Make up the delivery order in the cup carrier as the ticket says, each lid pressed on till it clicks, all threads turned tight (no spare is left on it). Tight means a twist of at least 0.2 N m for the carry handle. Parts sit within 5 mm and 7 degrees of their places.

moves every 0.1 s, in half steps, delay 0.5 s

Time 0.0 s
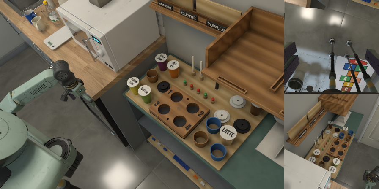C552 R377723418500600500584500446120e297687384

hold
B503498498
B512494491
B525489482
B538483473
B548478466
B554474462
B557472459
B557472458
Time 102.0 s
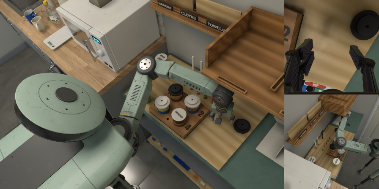C552 R547754388505600508590499456070e469698433

R504518502
hold
hold
hold
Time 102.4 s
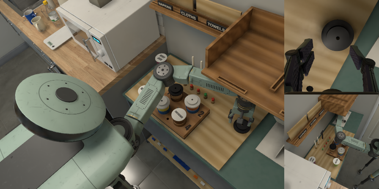C552 R567761386500600501588501453070e486703425

R500500502
hold
hold
hold
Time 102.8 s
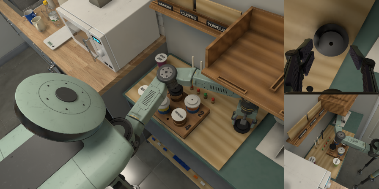C552 R570765386500600500588500453070e488705424

R498500502
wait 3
R502514500
R502526502
R502534502
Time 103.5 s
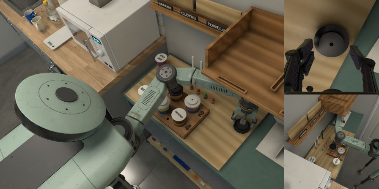C552 R570765386500600500588500453070e487705424

R502530500
R502518500
hold
hold
R500500500500500500473
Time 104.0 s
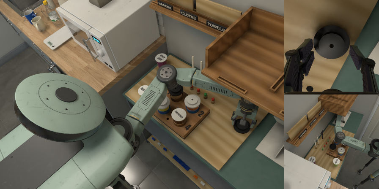C552 R570768386500600500588500453070e488707424

hold
hold
hold
hold
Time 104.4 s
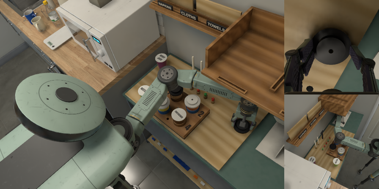C552 R570772386500600500588500453070e488709424

hold
hold
hold
hold
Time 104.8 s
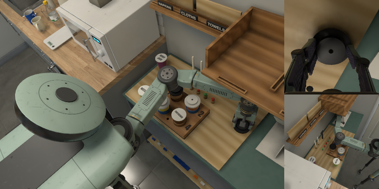C552 R570772386500600500588500453055e488709424

hold
hold
hold
R500502498
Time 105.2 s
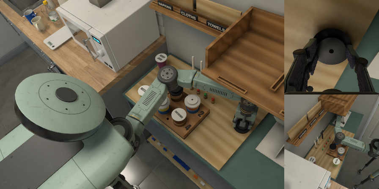C552 R570772386500600500588500453053e488709424

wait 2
R500496498
R496488498
R480472500
R460460502502500498500
R434452501504500496500
R414454502504500496500
R404458503506500495500
R402462503506500495500
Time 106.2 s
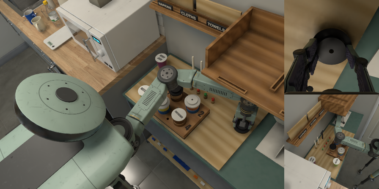C552 R569770386500600500588500453053e488708424

R402460503506500495500
R400458503506500495500
R400456505506500497500
R402454507504500498500
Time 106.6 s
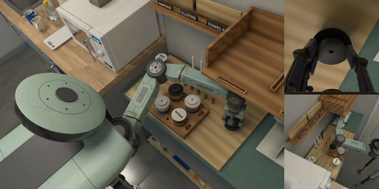C552 R555761387504600503588498453053e477702431

R405452511
R409450516498500504500
R410448522495500507500
R412446526493500509500
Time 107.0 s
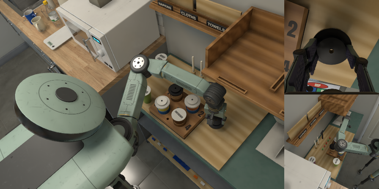C552 R535753387509599507588495453053e459695437

R413448530491500511500
R419454531489500513500
R434472526491500511500
R454490519493500509500
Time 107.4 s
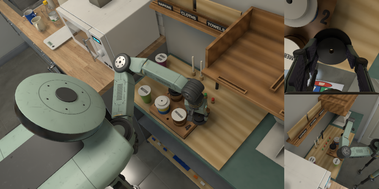C552 R515743390510599508588495453053e440691439

R477506511
R492514503
R500512500
hold
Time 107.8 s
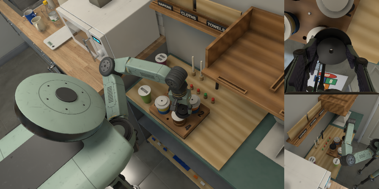C552 R498733396503600502588498453053e422693440

hold
hold
R502516502494500503500e494494497
R503532506491500507500e489488495
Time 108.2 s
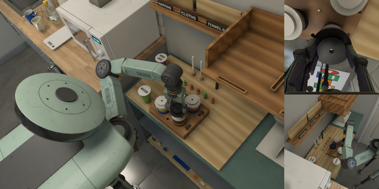C552 R494734398500600500588500453053e416696440

R503540508487500508500e494502499
R503534506487500506500e498518504
R502526504489500505500
R502516502
R498508496498500502500
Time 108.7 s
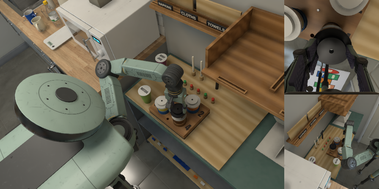C552 R494736398499600497588500453053e416695440

R495504492500498500500
R497502494502488500500
R500504496506480499500
R498504498513492494500
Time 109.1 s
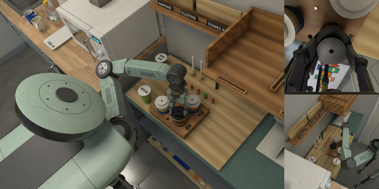C552 R495743399494599489588500453053e416697440

R498506496517510490500
R500512498513516490500
R500520500508512495500
R500522500
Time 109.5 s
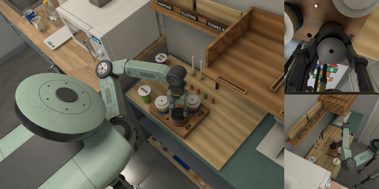C552 R494744399494599490591501458053e416697440

R500526500
R500526500
R500524500
R500514500
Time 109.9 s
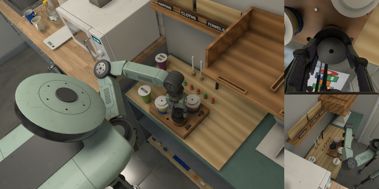C552 R494745398500600500589500454053e414696439

R500502500
R500500500
hold
hold
R500500498500500500517
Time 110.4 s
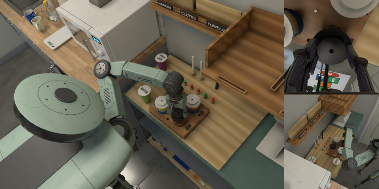C552 R494746398500600500588500453053e414696439

hold
hold
hold
hold
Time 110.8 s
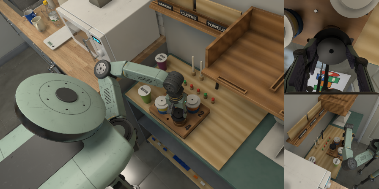C552 R494746398500600500588500453053e414696439

hold
R500494502
R500480502
R503466506500498500460
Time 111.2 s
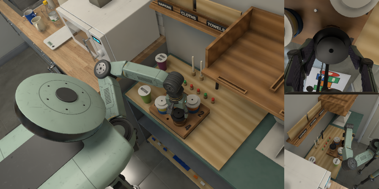C552 R494746398500600500588500453070e414696439

R508458515500492500500
R520462536500484500500
R533478559500474502500e509478495
R543494576500468502500
R545506581500466500500
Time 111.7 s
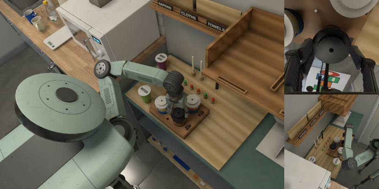C552 R494744398500600500588500453071e414695439

R546512585500464498500
R546514585502462498500
R546518585502462500500
R544522584502464500500
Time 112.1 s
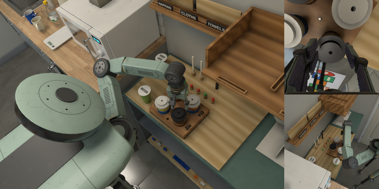C552 R498737405500600500593500463049e415691438

R538528584502464500500
R530536583502464498500
R520546584502462498500
R511554581502464498500
